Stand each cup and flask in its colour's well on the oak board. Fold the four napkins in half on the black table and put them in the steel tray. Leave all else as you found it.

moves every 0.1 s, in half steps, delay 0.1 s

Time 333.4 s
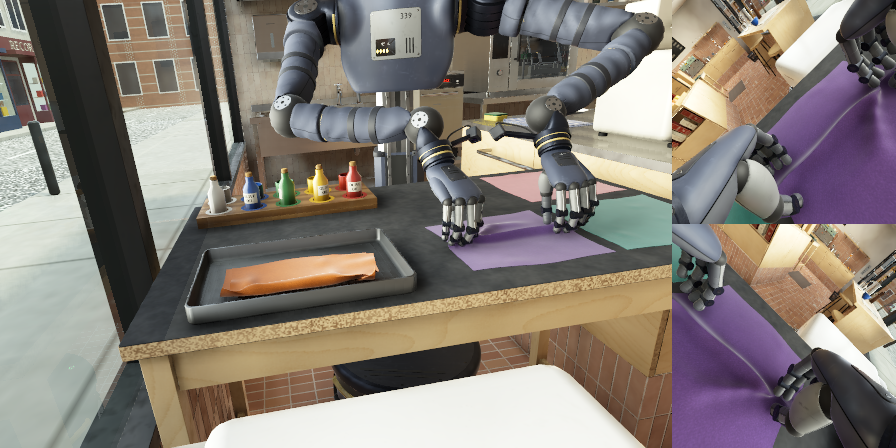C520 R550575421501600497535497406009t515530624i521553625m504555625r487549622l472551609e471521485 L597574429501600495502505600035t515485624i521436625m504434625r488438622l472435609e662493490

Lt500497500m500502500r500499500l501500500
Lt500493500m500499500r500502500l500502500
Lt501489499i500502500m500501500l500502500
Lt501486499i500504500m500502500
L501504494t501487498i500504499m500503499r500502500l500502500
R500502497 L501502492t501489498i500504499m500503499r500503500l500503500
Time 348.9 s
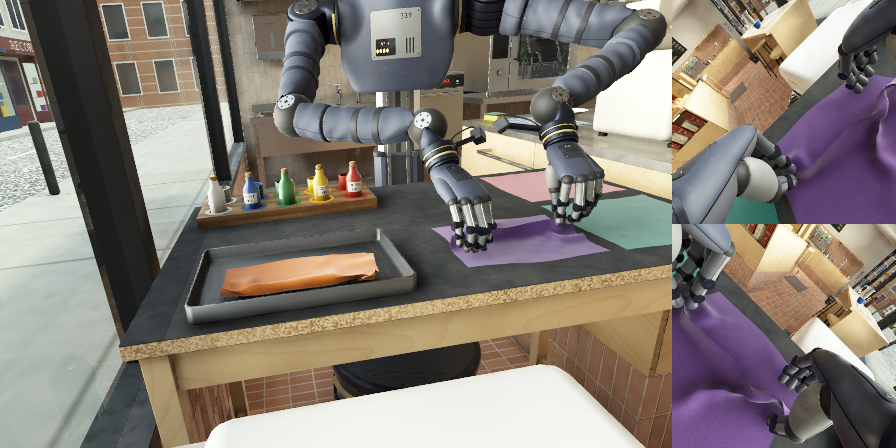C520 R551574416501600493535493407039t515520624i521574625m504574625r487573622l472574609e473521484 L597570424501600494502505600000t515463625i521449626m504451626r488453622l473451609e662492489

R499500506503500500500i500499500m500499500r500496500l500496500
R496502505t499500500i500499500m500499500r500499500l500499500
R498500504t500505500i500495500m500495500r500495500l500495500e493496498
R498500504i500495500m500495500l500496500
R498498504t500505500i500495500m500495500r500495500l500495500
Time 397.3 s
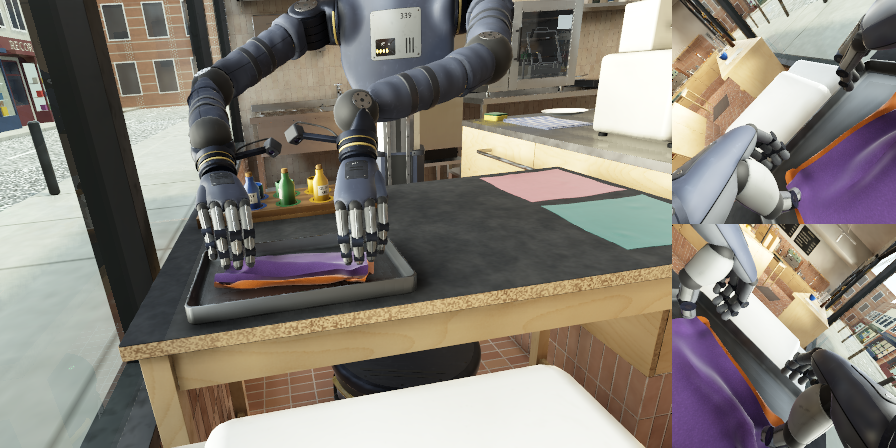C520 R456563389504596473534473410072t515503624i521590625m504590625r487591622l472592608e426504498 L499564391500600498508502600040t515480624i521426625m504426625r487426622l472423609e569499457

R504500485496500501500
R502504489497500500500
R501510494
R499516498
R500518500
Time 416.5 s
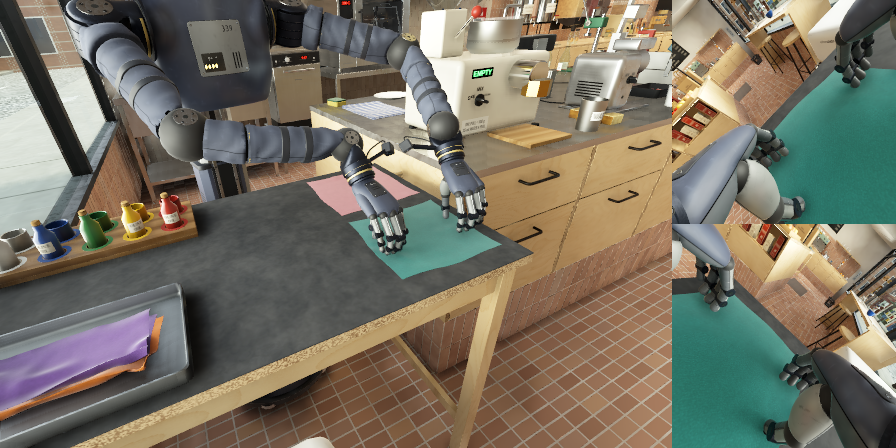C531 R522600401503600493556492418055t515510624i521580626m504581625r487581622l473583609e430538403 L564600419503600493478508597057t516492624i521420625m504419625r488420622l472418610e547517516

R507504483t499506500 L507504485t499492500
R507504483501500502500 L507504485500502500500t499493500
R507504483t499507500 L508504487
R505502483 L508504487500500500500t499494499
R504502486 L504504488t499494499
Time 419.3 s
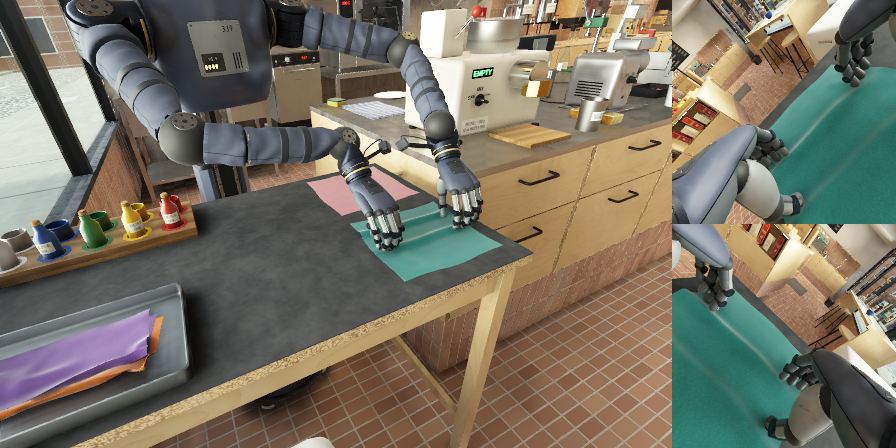C531 R520600405503600492556492417050t515515624i521580626m504581625r487581622l473583609e429539403 L563600423504600493479508597052t515487624i521420625m504419625r488420622l472418610e547516520

Rt500492500 Lt500505501
R499504504
R499504504503500501500 L499504504503500501500
R499504504505500502500t500496500r500497500l500497500 L499504504505500502500t500503500r500502500l500502500
Rt500504500i500497500m500499500r500494500l500494500 L501504502t500496499i500502500m500501500r500505500l500505500
R500504500t500503500i500496500m500497500r500497500l500498500 L502504499t500493499i500504500m500502500
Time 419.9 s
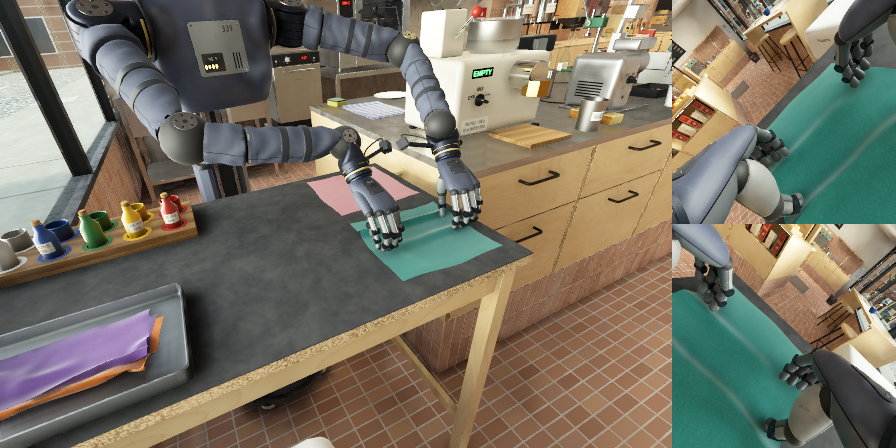C531 R520600406502600495556495417052t515513624i521579626m504580625r487578622l473580609e429539403 L562600424502600495479505598052t515486624i521420625m504420625r488422622l472420610e548516519

R501502496t500501500i500499500m500499500r500497500l500498500 L503502497t500497500i500503500m500503500r500501500l500501500
R504502492t500505500i500498500m500499500r500497500l500497500 L504502492t500497500i500501500m500501500r500502500l500502500
R505502490t500503500i500496500m500497500l500498500 L505502490t500493500i500503500m500502500r500503500l501503500
R503502490t500506500i500494500m500495500r500496500l500496500 L506502492t500488499i500505500m500503500
R503502490i500495500m500495500 L504502492l500502500
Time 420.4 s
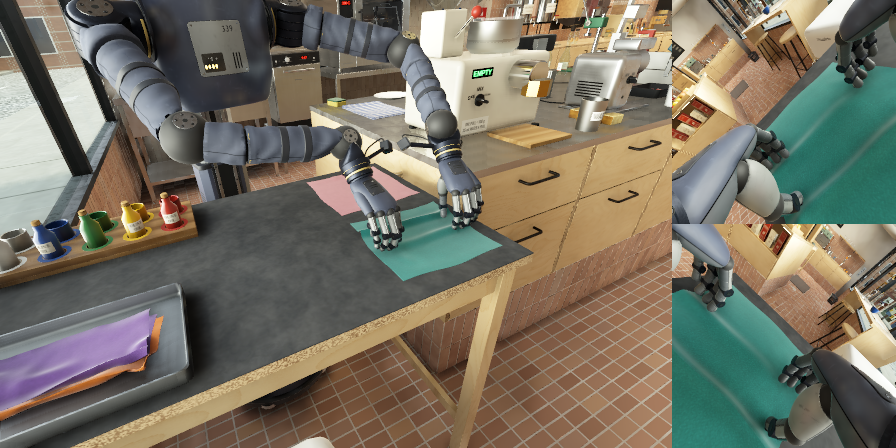C531 R521600405502600495556495417046t515514625i521573626m504576625r488573622l472576609e429539403 L563600423502600495479505598042t516481624i521426625m504423625r488427622l473424610e547516518

R503502490t500510500i500495500m500495500r500496500l500496500 L503502490t500490498i500504499m500504499r499503500l500503500
R503502490t500506500m500495500r500497500l500497500 L503500490t500493499i500505500m500504500r499504500l500505500
R505502490i500495500m500495500r500495500l500495500 L503500490i500504500m500504500r500504500
R504504488t500500499m500495500 L506500492t500496500i500503500m500503500r500503500l500503500
R502504489t500506499i500498499m500501500r500495500l500494500 L506500492t500499500i500502500m500503500r500504500l500504500
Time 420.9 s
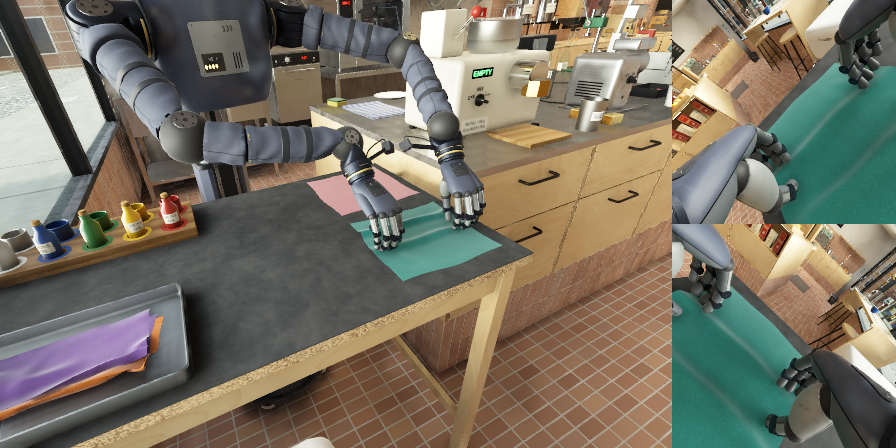C531 R522600403502600495556495417037t515515625i521566626m504568625r488567622l472569609e430539403 L564600421502600495479505598024t516469623i521432625m504429625r487432622l473430610e547516516

R502502489t500513499i500497499m500500499r500496500 L503500490t499501501i500503500m500504500r500504500l500504500
R504502486t500510500i500498500m500496500r500498500l500498500 L503500490t499501501m500504500
R504502488t500508500m500496500 L505500490i500503500m500504500r500502500
R505502490t500501500m500496501 L505500490t500501500i500499500m500499500r500502500l500502500
R503502490t500507499i500498500m500501500r500496500l500496500 L504500492t500496499i500501500m500501500r500503500l500503500
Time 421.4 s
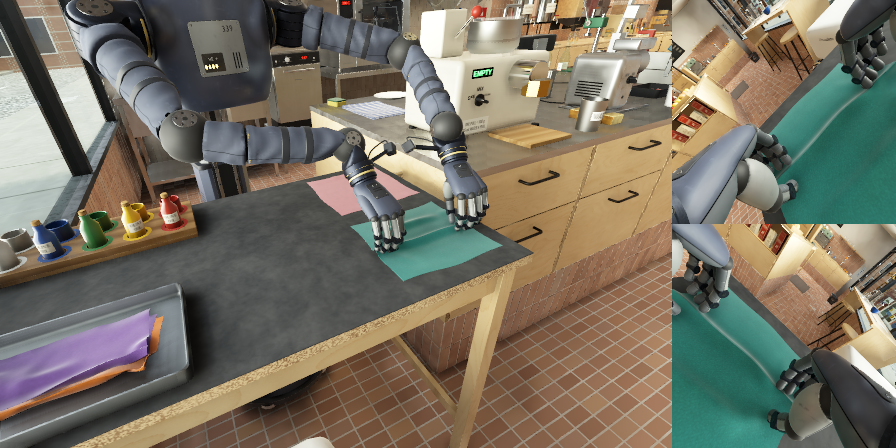C531 R523600401502600495556495417027t515522625i521564625m504564625r488564622l472566609e430538403 L565600418502600495479505598021t515471624i521435625m504434625r487436622l472434610e547517514

R502502493t500512498i500495499m500499500 L502500495t500499500m500503500r500500499l500500499
R501502496t501514497i500494498m500499499r500496500 Lt500499500i500501500m500501500r500501500l500501500
R501502497t501511498m500497499l500498500 Lt500495499i500502500m500501500r500501500l500502500
Ri500497500r500498500l500498500 L500500500t500501500i500499500r500502500
Lt500497500i500501500m500502500r500502500
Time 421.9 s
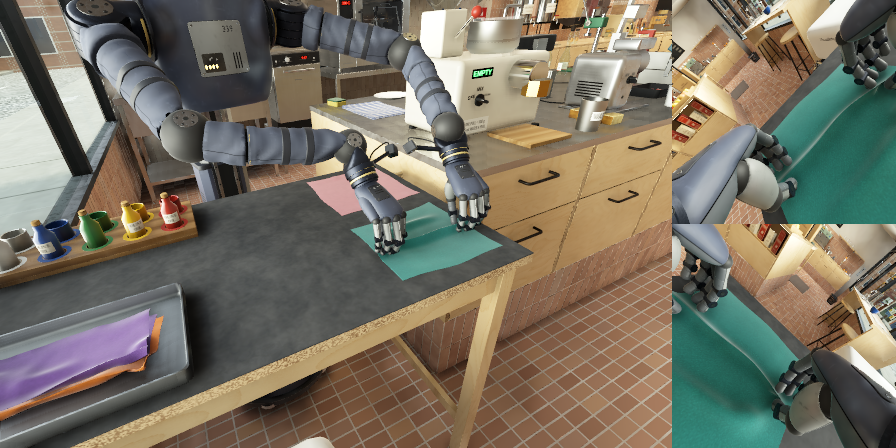C531 R523600399502600495556494417008t516537622i521558624m504562624r488559622l472561609e430538403 L565600418502600495479505598016t515467623i521436625m504435625r487439622l472437609e547517513

Rt500502500i500498500m500498500r500498500l501498500 Lt500502501i500499500m501500500l500501500
Rt499500500r500498500l501498500 Lt500497500i500502500m500501500
Rt499498500r500497500l500497500 Lt500503501i500500501r500496500l500496500
Rt499497501i500501501 Lr500496500
Rt500496501m500500501
Rt500497501
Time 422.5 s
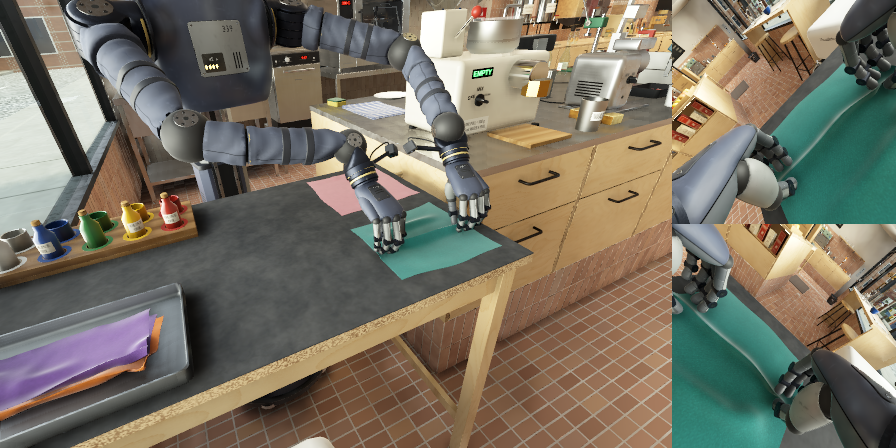C531 R523600400502600495556494417009t515535623i521557625m504561625r488555622l472557609e430538403 L565600417502600495479505598017t515468624i521436626m504437625r487436622l472434609e547517513

Lt500503500
R502496495i500501500r500501500 L501498497t500506500i500498499m500497500r500498500l500498500
R507490489t500497501i500504500m500502500r500505500l500505500e507486495 L502492495
R509484488t500493501i500510500m500507500r500509499l500509500 L502484495t500506500i500495500m500495500r500495500l500496500
R504482494497500499500t500492501i500510501m500508500r500509499l500509500 L499480498497500499500t500502500
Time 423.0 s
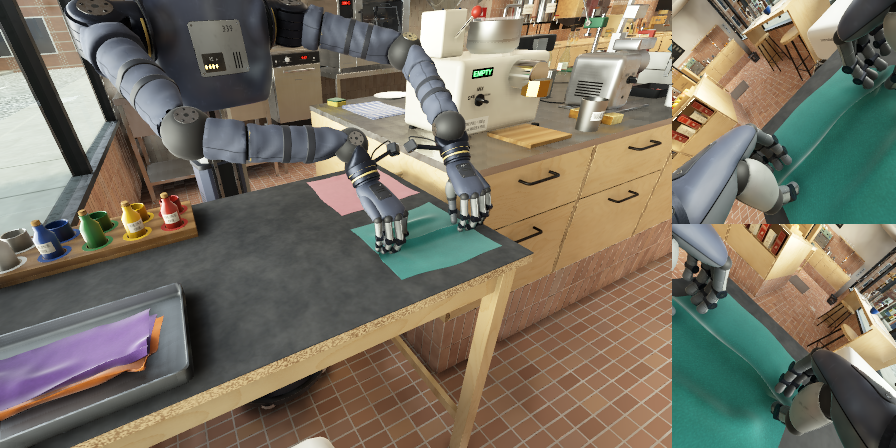C531 R524598398502600495556494417017t515531624i521562625m504563625r488559621l472561609e431536402 L566598417502600495479505598026t515474624i521434625m504433625r487433622l472431609e547516513

R498482501496500499500t500493500i500508500m500507500r500510500l500511500 L496482506495500498500t500503500i500495500m500495500r500495500l500495500
R496482506495500498500t500495500i500505500m500505500r500509501l500509500 L493484511495500498500i500497500
R495486510492500496500t500494500i500506500m500505500r500509501l500509500 L493488515495500498500t500505500i500495500m500495500r500495500l500495500
R493492511492500496500 L491492518492500496500i500497500m500497500r500497500
R492496513492500496500t500494500i500505500m500505500r500505500l501505500 L490496519490500497500t500505500i500495500m500496500r500495500l500495500
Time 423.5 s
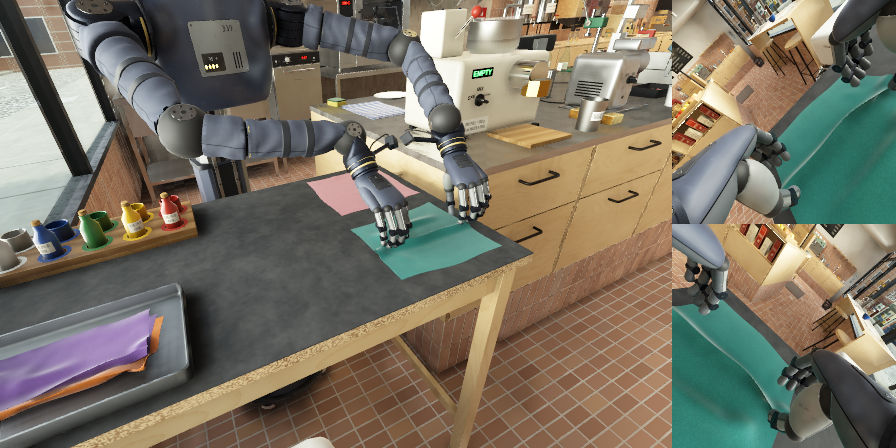C531 R523594399505599489556488418037t515521624i521573625m504573625r488574622l472576610e430536401 L564595420505599490479511597038t515479624i521427625m504427625r487426622l472425609e548515519

R492500513492500496500t500496500 L490498519490500497500r500497500
R493504511493500498500t500495500i500505500m500505500r500505500l500505500 L491504518493500498500t500505500i500495500m500495500r500495500l500495500
R496506508493500498500 L494506513495500498500
R499508504t500495500i500505500m500505500r500505500l500505500 L496508508t500505500i500495500m500495500r500495500l501495500
R501512502497500499500 L497512503497500499500i500497500
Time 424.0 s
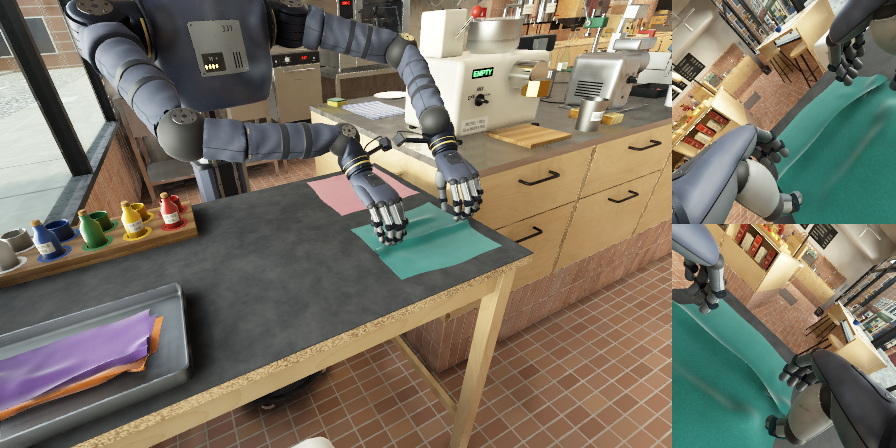C531 R522595402507598483555482419050t515514624i521579625m504580625r487580622l472583610e430538402 L562595423508598484479518596050t515486624i521420625m504420625r487420622l472418610e547517526

R501512497t500495500i500505500m500505500r500505500l500504500 L497512499t500505500i500495500m500495500r500495500l500496500
R501512497 L499512496l500497500
R501510497 L502508495
R501508497 L501510497
R499506498 L499508498
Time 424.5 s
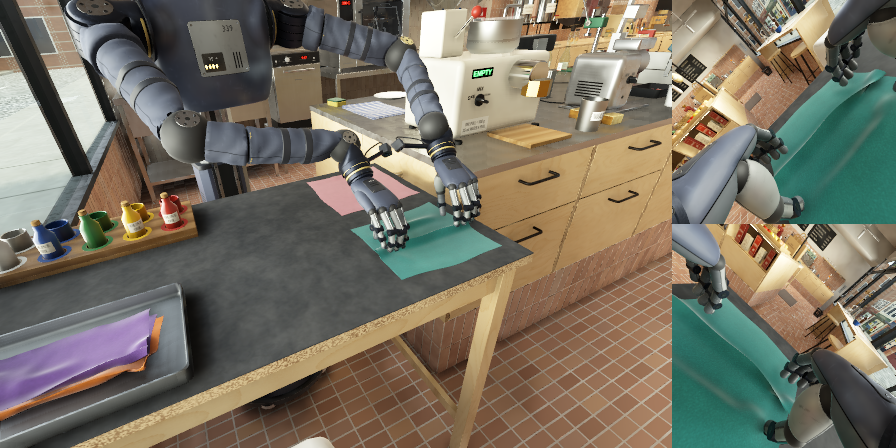C531 R523598401507598482555481419060t515510624i521584625m504584625r487585622l472587610e430539403 L562599423508598483479518596060t515490624i521416625m504416625r487415622l472413609e546519525

R500504500
R498504501 L498504501
R499504503 L499504503
R498504505
R495504510501500502500t500498500 L498504505501500502500t502501500
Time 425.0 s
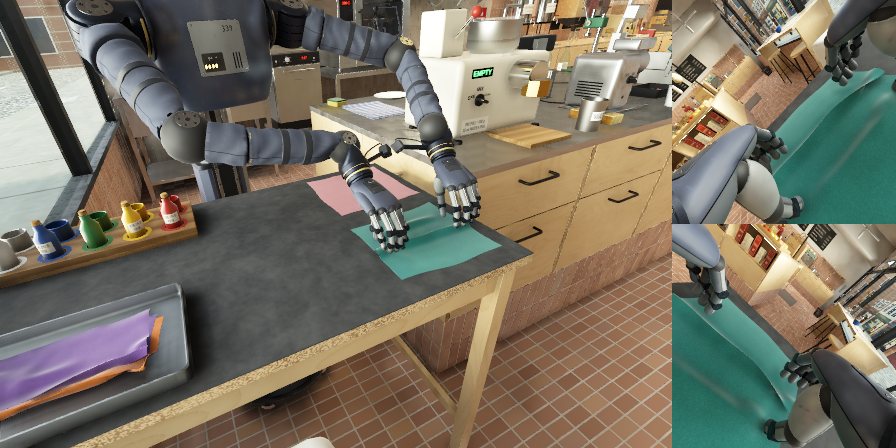C531 R522599402508598482555481419057t515512624i521584625m504584625r487585622l472587610e430539404 L562599423508598483479518596059t514490624i521416625m504416625r487415622l472413609e546520525

R495504515 L496504508
R493504517503500501500t501495500 L495504510503500501500t502503500
R493502517t501494500 L495504510
R493502517t501493500e499500498 L497502510t502504501
R493504517503500501500t501493500e499498498 L498504511503500501500
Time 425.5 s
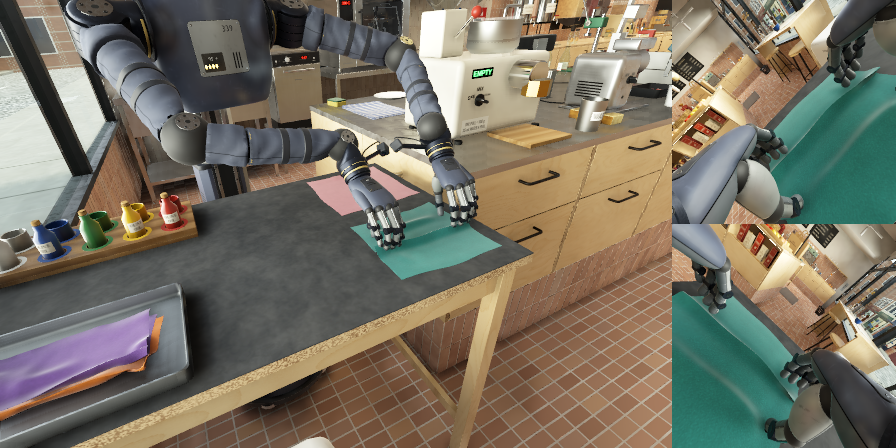C531 R521599405507598484556483419057t515512624i521584625m504584625r487585622l472587610e430540404 L561599425507598484479517596058t515489624i521416625m504416625r487415622l472413609e546519526

R493504515 L498504511t502505500
R491504518503500501500t501493500 L495504510t501506500
R491504518 L495504510503500501500
R493504517t501493500 L496504512t501506500
R493504515503500501500 L498504511
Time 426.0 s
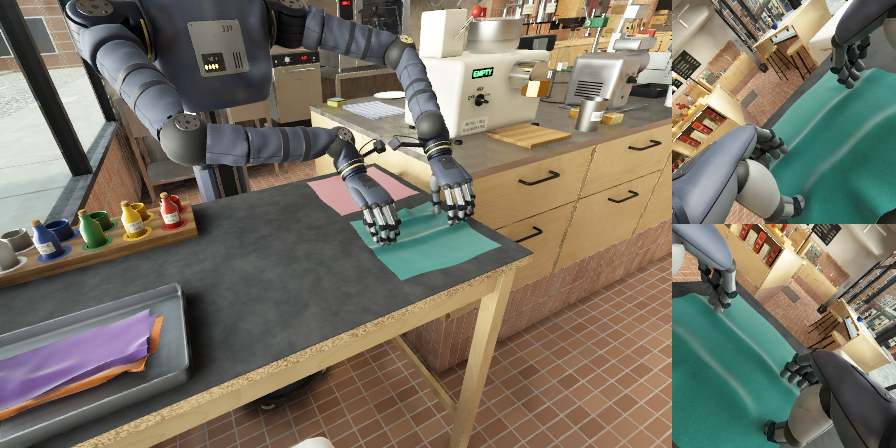C531 R519599409506599485556485418059t515510624i521584625m504584625r487585622l472587610e429540404 L560599427506599486480515597059t516490625i521416625m504416625r487415622l472413609e546518528

R493504515 L497504510503500501500t500505500
R494504513 L497504510t500505500
R497504510
Lt500505500
hold
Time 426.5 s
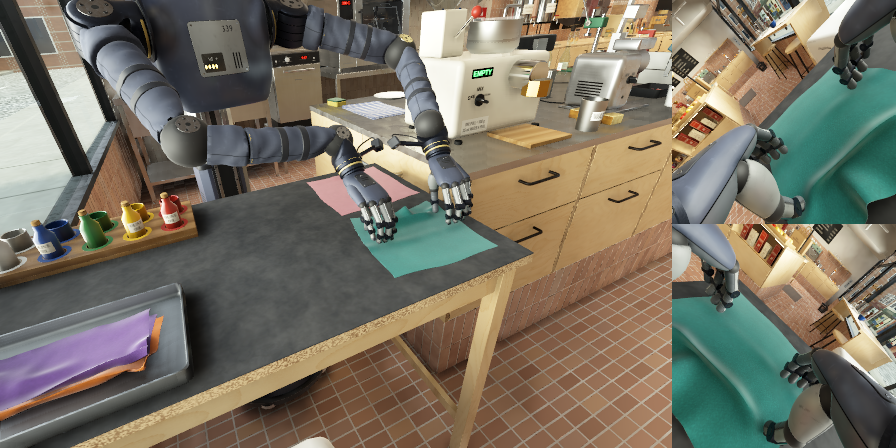C531 R518599412506599487556486418060t515509624i521584625m504584625r487585622l472587610e429541404 L560599428506599487480514597060t516491625i521416625m504416625r487415622l472413609e546518528

Lt499505500
hold
R498504501t500494501 L501504502
R499504498 L502504499
R502504495503500501500 L505504496t499504499
R503506490 L507504491503500501500e503494484
R504506488t500496499 L508504487e503492480
R505506483 L509504484t499500500e502496482
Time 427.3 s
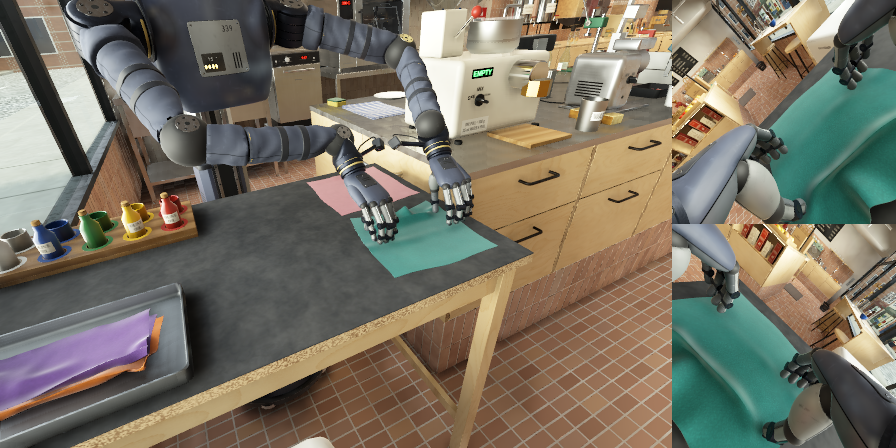C531 R519599411505599488556487418064t515505625i521584625m504584625r487585622l472587610e429540404 L560599427505599489479512597065t516495624i521416625m504416625r487415622l472413609e547517525

R505506483501500502500t500501499 L509502484500500500500t499497500
R506504481t499504500 L509504482t499495500
R508504480500500500500t499506500 L508504480500500500500t499494500
R506504481502500499500t499507500 L509504482503500501500t499493501
R506504481t499509500 L509502482t499492501
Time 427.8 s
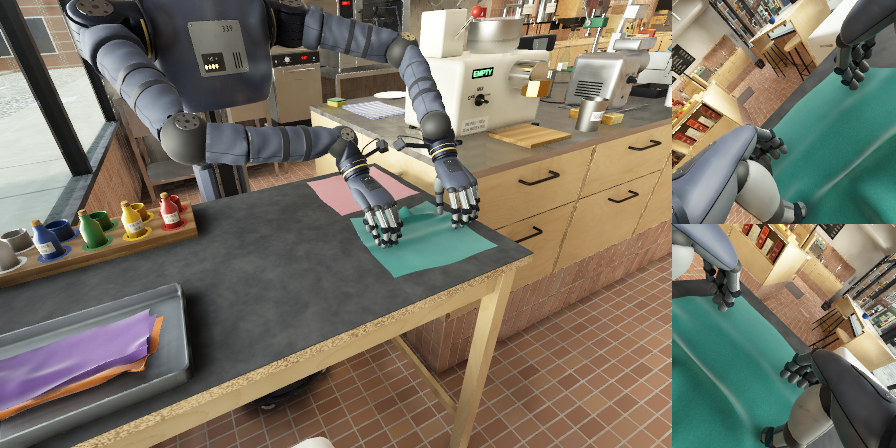C531 R520599407504599490556489418067t515503624i521584625m504584625r487585622l472587610e429540404 L562600423505599490479511597066t515496624i521416625m504416625r487415622l472413609e547516520

R506504481500500500500t499509500 L508502480500500500500t499492501
R507504483t499509500 L507504483t500494500
R505504485500500500500t500508500 L506504487500500500500
R504502488t500508500 L505504490
R504502492500500500500 L504504492500500500500
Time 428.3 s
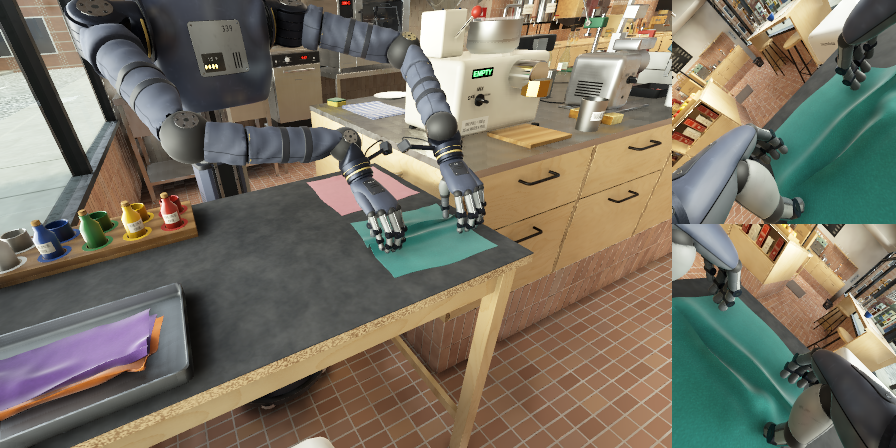C531 R522600404504600491556490418060t515509624i521584625m504584625r487585622l472587610e430539403 L564600419504600491479510597060t514491624i521416625m504416625r487415622l472413609e547516516

Lt501495500
Rt500503501
Rt500502501
Rt500501501
Rt501500500
R499504498t501499500
R501504496
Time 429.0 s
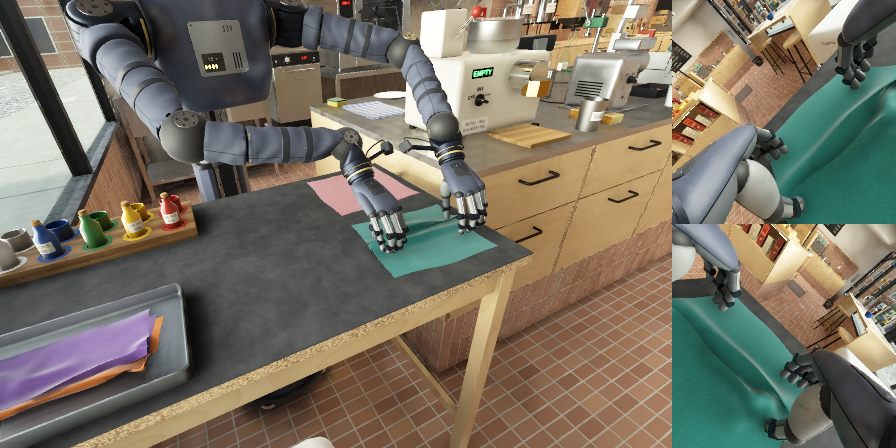C531 R522599403504600491556490418057t515512625i521584625m504584625r487585622l472587610e430539403 L564600419504600492479509597060t515491624i521416625m504416625r487415622l472413609e547516515

R504504492t500498500 Lt501495500
R505504490501500502500
R505504485503500501500
R505504485t500501499
R505504485 Lt501496500
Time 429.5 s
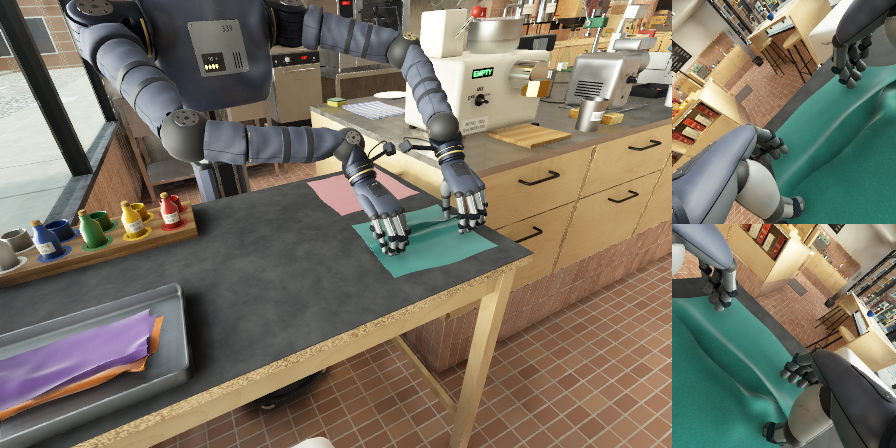C531 R523600401503600493556492418062t515507625i521584625m504584625r487585622l472587610e430538403 L564600419504600492479509597060t515491624i521416625m504416625r487415622l472413609e547516515

R505504485500500500500
R504504488503500501500t500504500
hold
R503502497t499505500
Re504494499
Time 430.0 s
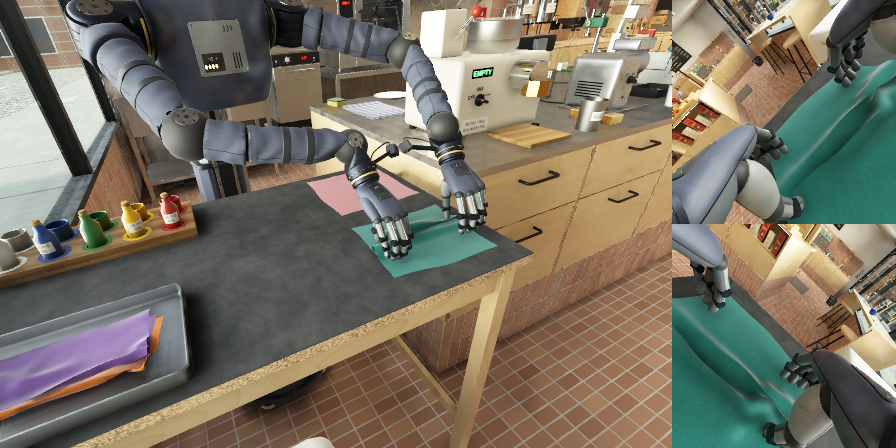C531 R524600399502600494556494418061t515508624i521584625m504584625r487585622l472587610e431538403 L564600419504600492479509597060t515491624i521416625m504416625r487415622l472413609e547516515

hold
Rt500504501
Rr500497500l500497500
Rt501507500i500497500m500499500r500494500l500494500
R499504498497500499500t500503500m500497500r500497500l500499499
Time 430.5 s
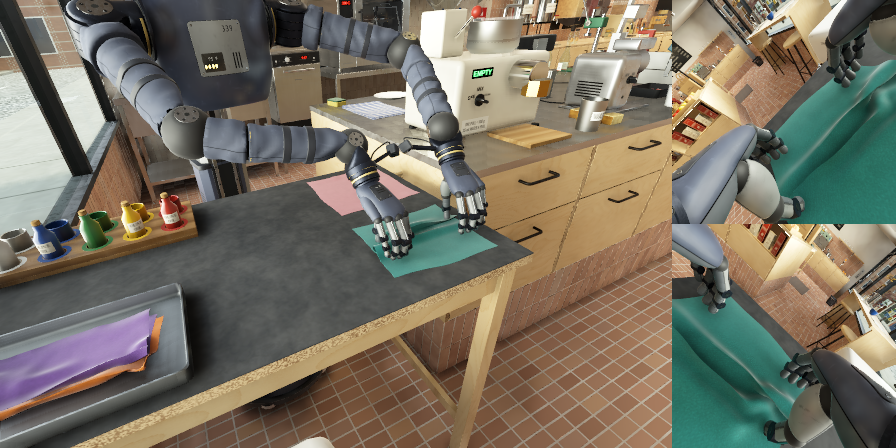C531 R524600399502600494556494418059t515510625i521584625m504584625r487582622l472583610e431537403 L564600419504600492479509597060t515491624i521416625m504416625r487415622l472413609e547516515

R501504497t500504500i500496500m500495500r500498500l500499499
R501504496t500504500i500498500m500499500r500497500l500497500 Lt502496499
R502504495t500503500i500497500m500497500
R502504493t500505500i500495500m500495500r500495500l500495500 L499502498
R503504490t500501500i500495500 Lt501498500
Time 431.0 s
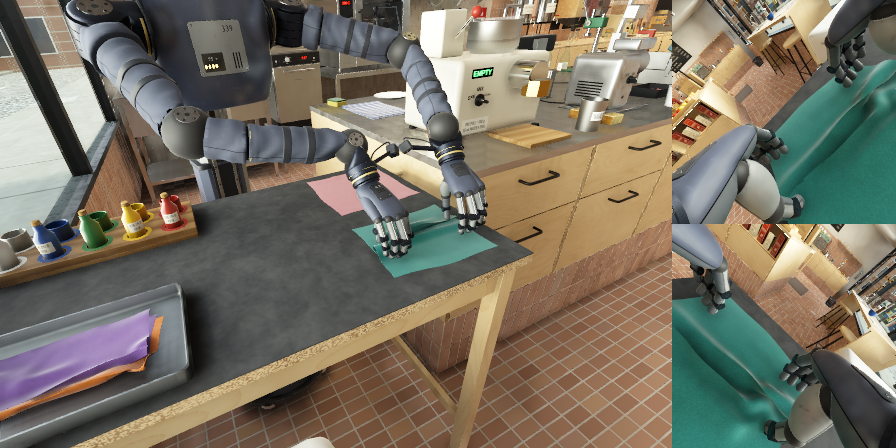C531 R524600398503600493556493418053t515510625i521578625m504579625r488577622l472579609e431537403 L564600419504600491479509597057t516488624i521416625m504416625r487415622l472413609e547516515

R503504490i500495500m500495500r500495500l500496500 Lt500500501
R503504490i500499500m500499500r500496500l500496500 Lt499501501
R503504490t500508500i500499500 Lt499502501
R502504489t500505500i500496500m500497500r500497500l500497500
R502504489t500502500i500495500m500495500r500496500l500496500 Lt499503500
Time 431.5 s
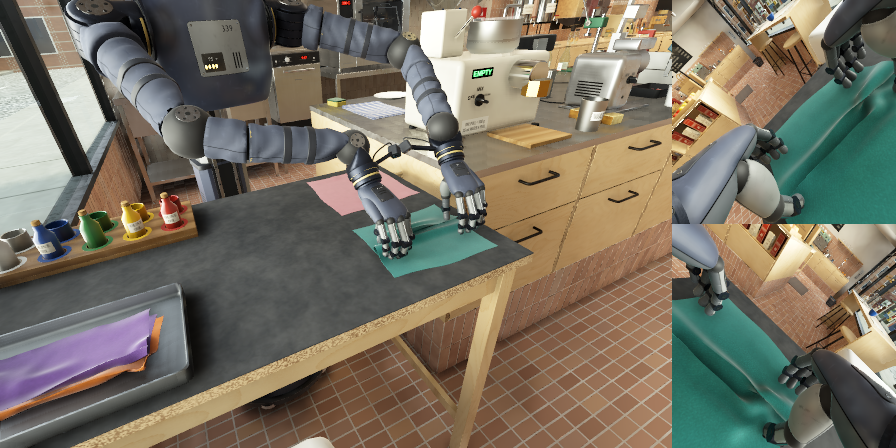C531 R525600397503600493556493418051t515508624i521573625m504575625r488571622l472573609e431537403 L564600418504600491479510597058t516488625i521416625m504416625r487415622l472413609e547516516

R503504490i500495500m500495500
R503504490i500495500m500495500r500495500l501495500 Lt499503500
R503504490i500495500m500495500 Lt499504500
R503504490t500503500i500495500m500495500r500496500l500496500
R503504490i500496500m500495500 Lt499504500
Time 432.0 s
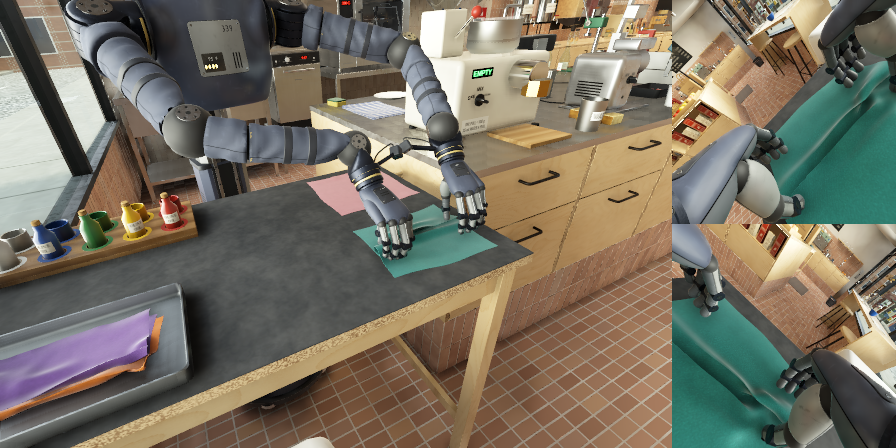C531 R525600395503600494556493418046t515504624i521565625m504566625r488565622l473566609e432536403 L564600418504600491479510597059t516489625i521416625m504416625r487415622l472413609e547516516

R502504489t500509500i500498499m500500499r500496500l500496500 Lt499504500
R503504490t499508500i500499500m500498500r500499500l500499500
R501504491t499508501i500498500m500499500r500495500l500495500 Lt498505499
Rt500505500i500500501m500498500r500501500l500501500
Rt500510500i500499500m500500499r500497499l500497500
